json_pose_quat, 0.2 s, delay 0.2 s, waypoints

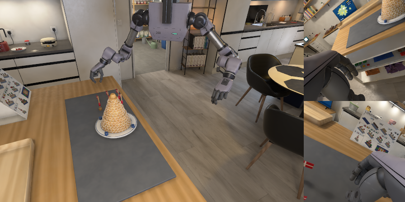R 397 -438 1008, 12 5 -99, 56 -83 3, 22, tips 15 28 124, 22 66 126, 5 65 125, -11 40 66, -27 38 59. L 470 400 1035, 0 0 -100, -91 42 0, 42, tips 15 -19 124, 23 -76 125, 5 -75 125, -11 -40 66, -27 -38 59. Base. Camera 1446 280 1583, -82 -23 -53, -28 96 1
{"right": {"position": [0.397, -0.438, 1.008], "rotation": [0.006, -0.953, -0.294, -0.067], "gripper": 0.022, "thumb": [0.015, 0.028, 0.124], "index": [0.022, 0.066, 0.126], "middle": [0.005, 0.065, 0.125], "ring": [-0.011, 0.040, 0.066], "little": [-0.027, 0.038, 0.059]}, "left": {"position": [0.470, 0.400, 1.035], "rotation": [0.001, 0.537, -0.844, 0.001], "gripper": 0.042, "thumb": [0.015, -0.019, 0.124], "index": [0.023, -0.076, 0.125], "middle": [0.005, -0.075, 0.125], "ring": [-0.011, -0.040, 0.066], "little": [-0.027, -0.038, 0.059]}, "base": [0.000, 0.000, 0.000]}

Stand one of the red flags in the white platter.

{"right": {"rotation": [0.007, -0.953, -0.294, -0.068]}, "left": {"position": [0.469, 0.399, 1.035], "rotation": [0.002, 0.530, -0.848, -0.002], "thumb": [0.015, -0.018, 0.124], "index": [0.024, -0.076, 0.125], "little": [-0.027, -0.037, 0.058]}, "base": [-0.024, -0.027, 0.225]}
